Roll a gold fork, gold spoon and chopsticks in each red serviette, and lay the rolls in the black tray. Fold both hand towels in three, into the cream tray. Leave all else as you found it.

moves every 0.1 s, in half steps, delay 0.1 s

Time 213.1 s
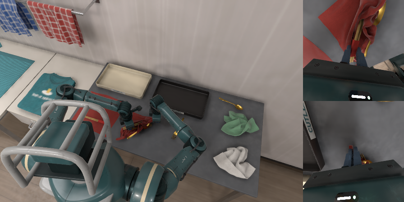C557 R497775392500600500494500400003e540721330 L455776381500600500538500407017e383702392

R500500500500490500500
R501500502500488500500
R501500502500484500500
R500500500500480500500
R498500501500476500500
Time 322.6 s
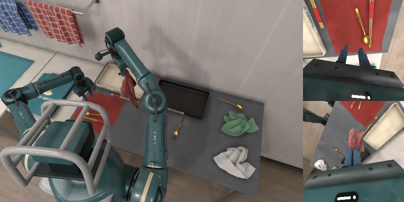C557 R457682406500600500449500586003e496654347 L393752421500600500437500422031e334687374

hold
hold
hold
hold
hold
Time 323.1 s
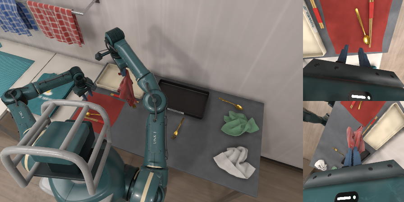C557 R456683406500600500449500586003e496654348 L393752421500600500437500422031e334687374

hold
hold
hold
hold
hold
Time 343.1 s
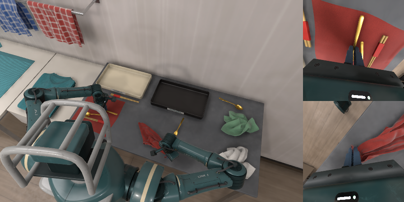C557 R512776338501600501441500581003e568698295 L413780412500600500467500405005e348698383

L496504489e495496498
L495502487e492494497
L493500483e490494495
L493500481
L494500479
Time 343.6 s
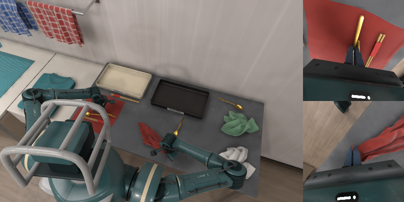C557 R512776338501600500441500581003e568698295 L411781409500600500468500405005e347697383

L494500479
L493500481
L494502485
L496500491
L494490496
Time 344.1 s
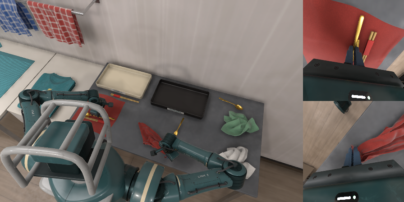C557 R512776338501600501441500581003e568698295 L410781404500600500468500405005e344697381

L490480502
L485474506
L480476508
L473482508
L467490504
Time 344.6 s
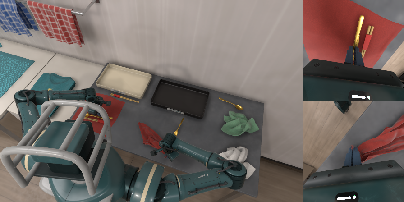C557 R512776338501600501441500581003e568698295 L405775405500600500468500405005e339695378

L461496498
L458498497
L462498496
L469498497
L482498498
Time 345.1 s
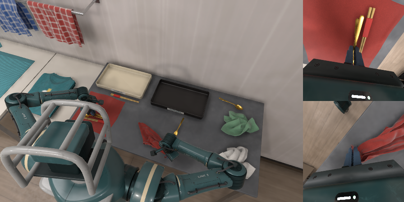C557 R512776338501600501441500581003e568698295 L396774405500600500468500405005e333694373

hold
L500500500
hold
L500502500
L499504498500496500500
L498508494500492500500
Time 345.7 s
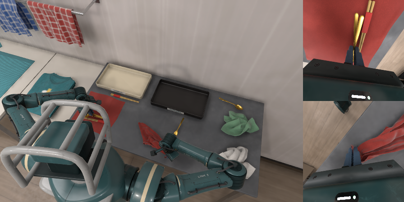C557 R512776338501600501441500581003e568698295 L394774404500600500467500405005e331694371

L495512493500490500500
L495514493500490500500
L496512495500490500500
L499508496500492500500
L499504498
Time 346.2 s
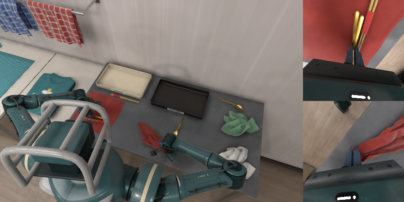C557 R512776338501600501441500581003e568698295 L393777403500600500476500403005e331695371

hold
hold
L500500500500500500514
L500500500500500500504
L500500500500500500509
hold
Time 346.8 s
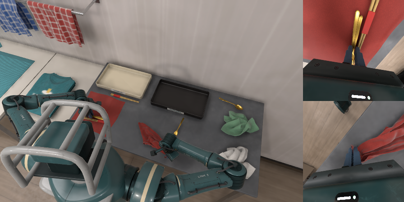C557 R512776338501600501441500581003e568698295 L393778403500600500477500403008e330695371

hold
hold
L500498500500500500503
L502490499
L504480499
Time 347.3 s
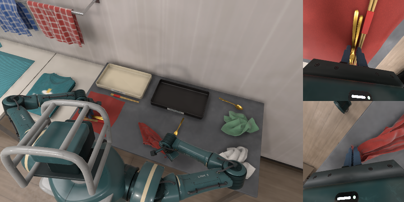C557 R512776338501600501441500581003e568698295 L393778403500600500477500403019e330695371

L505468496
L505462496500500500503
L504462499e495480498
L504468499e497484499
L504482500
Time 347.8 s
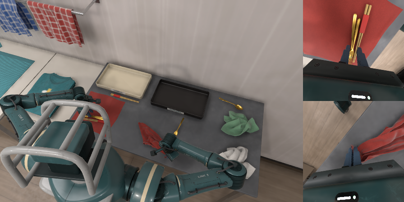C557 R512776338501600501441500581003e568698295 L394769402500600500477500403022e329692370

L502496499
hold
hold
L466512483500508500494
L433522466500514500500
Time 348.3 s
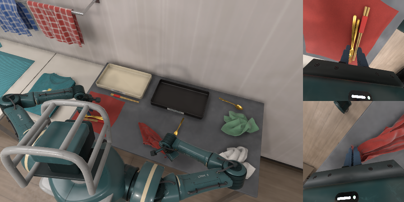C557 R512776338501600501441500581003e568698295 L394767402500600500477500403022e329691370

L423530462499514498493
L436532467499510498500
L459536477500506500500
L479538489
L490534495
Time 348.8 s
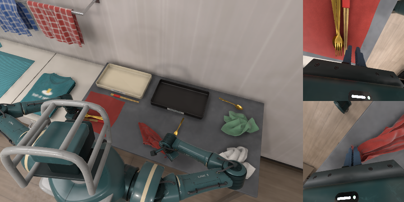C557 R512776338501600501441500581003e568698295 L377777393500600500467500405012e319692356

L495528498
L499516503
L503506507
L506500515
L508498520
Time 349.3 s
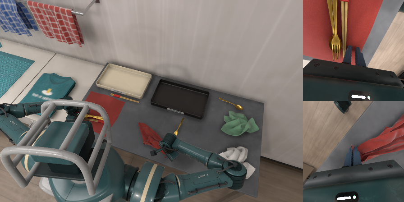C557 R512776338501600501441500581003e568698295 L377781394500600500468500405012e319693357

L509498522
L507500523
L507500517
L504500511
L503490503
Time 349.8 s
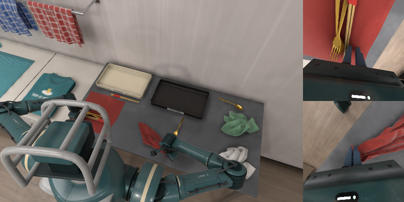C557 R512776338501600501441500581003e568698295 L379781399500600500468500405012e322694361

L505478496
L509466490
L511460489
L511460489
L509466490
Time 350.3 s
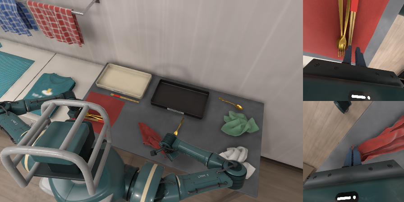C557 R512776338501600501441500581003e568698295 L381772397500600500468500405012e321692359

L504482494
hold
L500500500
hold
L504498499500500500504
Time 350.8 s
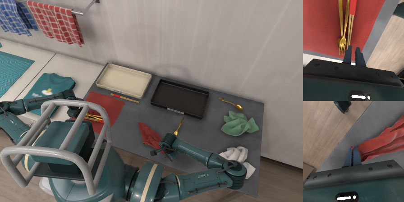C557 R512776338501600501441500581003e568698295 L382770397500600500468500405012e320692359

L522492496
L543484494500500500508e517490528
L557478491e527490537
L563474490500500500512
L567472489
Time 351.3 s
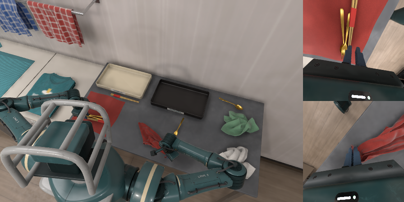C557 R512776338501600500441500581003e568698295 L393765395500600500468500405017e326690366

L571470489500500500510
L576474485
L576476485500500500503
L576480485
L578484485
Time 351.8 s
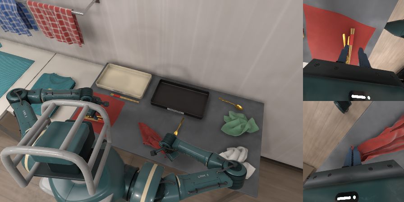C557 R512776338501600501441500581003e568698295 L412759392500600500468500405030e337690377

L580490484500504500500e575492544
L583492482500508500503
L588494478500514500500
L591496475500518500500
L596496475500524500500
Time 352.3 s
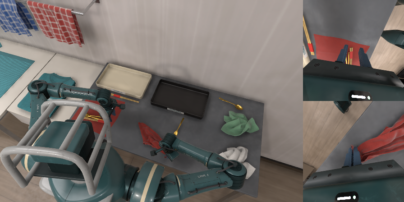C557 R512776338501600501441500581003e568698295 L437756386500600500459500409033e363689390

L596496477499528498504
L594496476499528498500e597498511
L589496476500530500500e597494505
L582496479502530499500e584496499
L576496481501528497503
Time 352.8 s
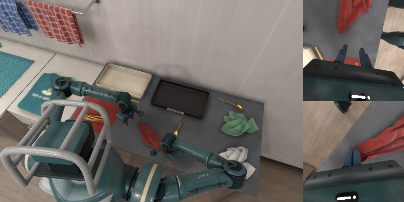C557 R512776338501600500441500581003e568698295 L460755380499600500438499422037e384689393

L564498483499526498500
L549498487500522500500
L528498493500512500500
hold
hold
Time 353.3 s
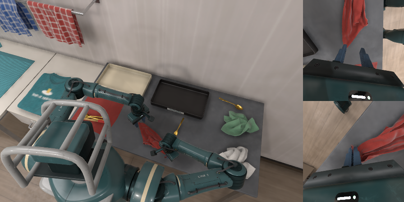C557 R512776338501600501441500581003e568698295 L473754377499600500424500434040e400690392

hold
hold
hold
hold
hold
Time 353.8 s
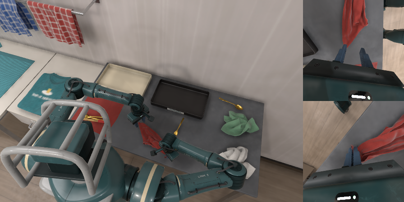C557 R512776338501600501441500581003e568698295 L473754377500600500425500434040e400690392

R500498500500502500500 L498500501
R498486505500514500500 L491496504499494496500
R495472509500528500500 L481490505497486493500
R491462510500534500500 L473486508496482491500
R490458513500534500500e499482513 L468484511496482491500
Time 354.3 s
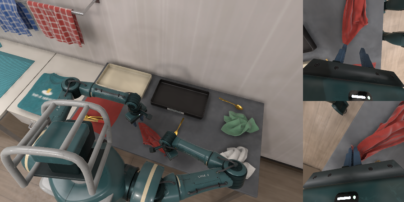C557 R511772339501600500453500588003e568697295 L470753378503600499429502429040e396690392

R489456515501534502500 L466484513496482489500
R489454515500534500500 L466482513494482490500
R488452513500534500500 L464482512494482490500
R489450515500534500500 L466482511494484490500
R489452515500534500500 L468484511493486488500
